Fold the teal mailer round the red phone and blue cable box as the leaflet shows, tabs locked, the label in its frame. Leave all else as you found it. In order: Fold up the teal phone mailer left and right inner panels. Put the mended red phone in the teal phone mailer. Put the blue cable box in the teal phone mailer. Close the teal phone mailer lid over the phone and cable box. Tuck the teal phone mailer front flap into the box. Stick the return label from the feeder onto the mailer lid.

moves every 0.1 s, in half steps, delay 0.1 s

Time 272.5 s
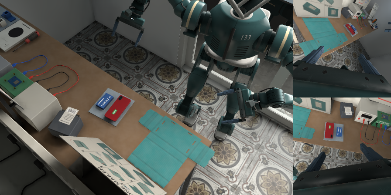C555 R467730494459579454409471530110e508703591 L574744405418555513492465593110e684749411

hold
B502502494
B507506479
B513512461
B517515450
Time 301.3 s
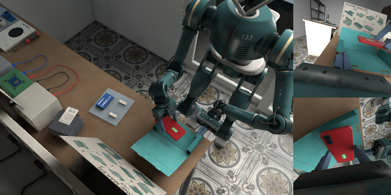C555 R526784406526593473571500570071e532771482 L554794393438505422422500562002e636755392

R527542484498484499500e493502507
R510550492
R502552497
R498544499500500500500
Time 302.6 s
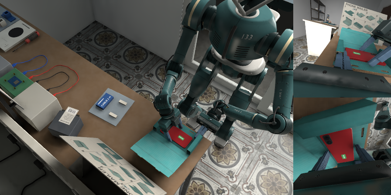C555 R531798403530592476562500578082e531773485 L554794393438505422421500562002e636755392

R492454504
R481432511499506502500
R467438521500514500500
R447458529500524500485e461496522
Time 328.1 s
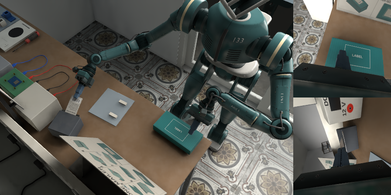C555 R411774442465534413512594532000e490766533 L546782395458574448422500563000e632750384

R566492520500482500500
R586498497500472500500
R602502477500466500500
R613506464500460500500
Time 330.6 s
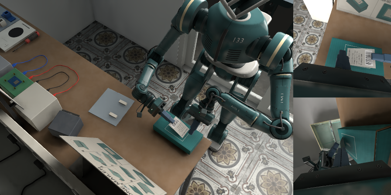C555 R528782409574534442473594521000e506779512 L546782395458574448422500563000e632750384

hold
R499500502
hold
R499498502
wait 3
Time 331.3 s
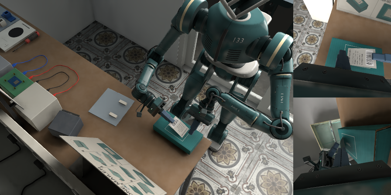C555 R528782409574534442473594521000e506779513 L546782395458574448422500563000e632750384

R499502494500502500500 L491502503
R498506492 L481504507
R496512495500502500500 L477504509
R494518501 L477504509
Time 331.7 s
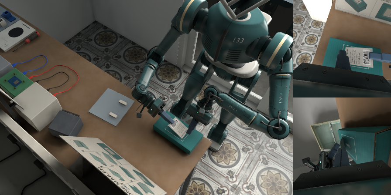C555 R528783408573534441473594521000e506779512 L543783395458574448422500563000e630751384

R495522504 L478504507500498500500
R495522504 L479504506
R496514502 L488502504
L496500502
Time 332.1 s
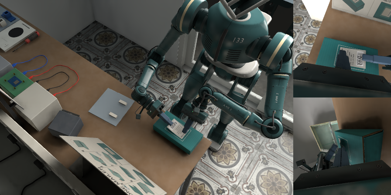C555 R527787409573534441473594521000e507779513 L539783397459574448422500562000e624752386

hold
hold
R503500499 L497510501
R504500498 L497520501
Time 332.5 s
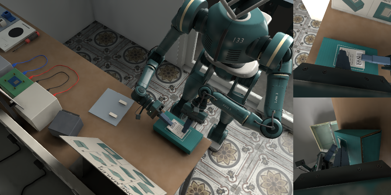C555 R527787409573534441473594521000e507779513 L538784397459574448422500562000e624752386

L496524502
L496522502
L499514502
R501500498501500498512 L499514502
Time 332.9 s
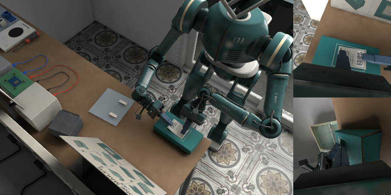C555 R527787409573534441473594521000e507779513 L538787397458574447421500562000e624753387

R501498498 L499514502
R500496500500500500500
R500494500
R496494502
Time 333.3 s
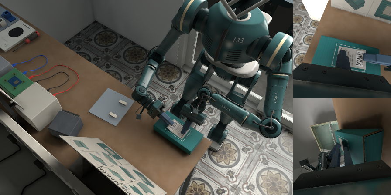C555 R527786409573534441473594522012e507779513 L538787397458573447421500562000e624753387

R484494509
R473494518 L499510502
R467492524 L499496502
R466486526500500500508 L495480504
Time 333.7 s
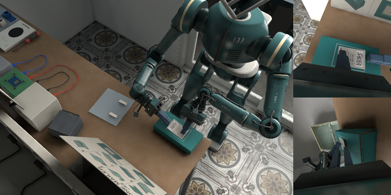C555 R523785412573534441474594522012e506779515 L538787397459574447421500562000e624753387

R459478533 L480472516
R452472540e471480529 L463480531
R448468542 L452496536
R450468539 L455510535
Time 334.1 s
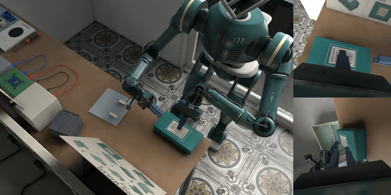C555 R513780419573534440474594522020e501776520 L532783402459574448422500562000e617752388

R470482523 L473516523
R490494508 L492520509
L499522502
L500520500
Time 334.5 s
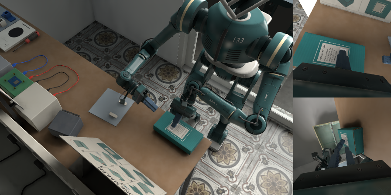C555 R508776424573534440474594522020e498773524 L527787406459574448422500562000e610755392

L500512500
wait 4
R499502497
hold
R498502499
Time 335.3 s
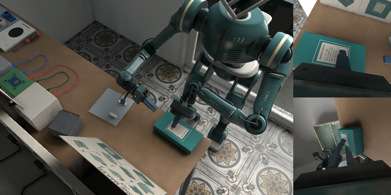C555 R508777424573534440474594522020e498773523 L527787406458574447421500562000e611755392

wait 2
R489494512500498500530 L507490497
R481486526 L516468494501500498520
R477482531 L530454487498500503500
R478482529 L549460480497500505500
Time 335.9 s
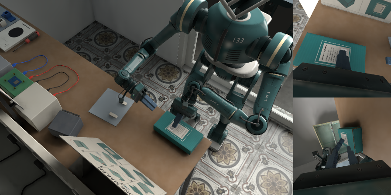C555 R506775426573534441474594522034e497773525 L528784405459574447421500562000e611753391

R478482529500498500500 L564470468495500504500
R478484529 L574476461492500504500
R477484528 L580478459491500506500
R480484527500498500500 L580480462494500506500
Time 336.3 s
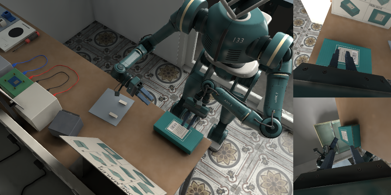C555 R501771433574534441473594521050e495770529 L542776399456570444422500562020e625750385

R487492516 L580478459494500506500
R497498505 L576480462492500504500
L546488478
hold
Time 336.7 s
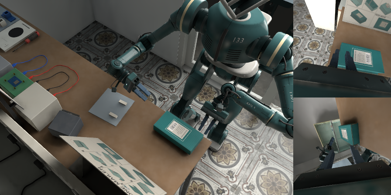C555 R498769437574534442473594521050e494769531 L560772390452565441422500562020e648744382

hold
hold
L501502498499500502500
hold
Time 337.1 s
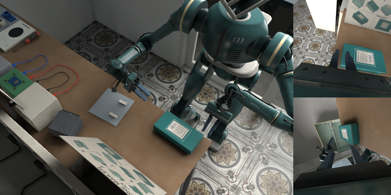C555 R498769437574534442473594521050e494769531 L562771390453565440422500562020e650743382

L500500500
hold
hold
hold
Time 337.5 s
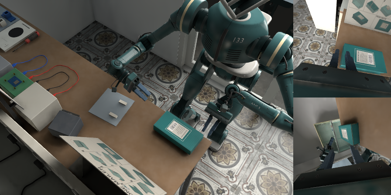C555 R498769437574534442473594521050e494769531 L562771390452564440422500562020e651743382

hold
hold
hold
hold
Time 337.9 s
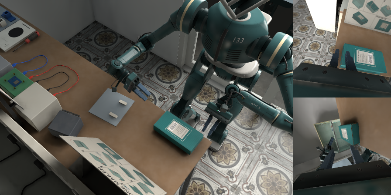C555 R498769437574534442473594521050e494769531 L562771390452564440422500562020e651743382

hold
hold
hold
hold
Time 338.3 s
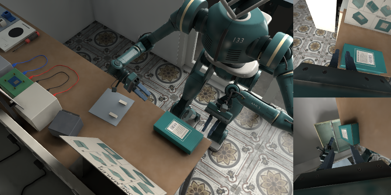C555 R498769437574534442473594521050e494769531 L562771390452564440422500562020e651743382

done
